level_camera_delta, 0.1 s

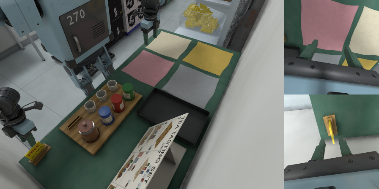R -477 614 266, -10 97 -22, 91 0 -42, 37. L 26 543 824, 1 100 0, 60 -1 80, 74. Base. Camera 729, -3 78 62, 100 4 0

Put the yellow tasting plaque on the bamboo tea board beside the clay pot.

R495500492500500500500 L501500501500500500500 B500509500
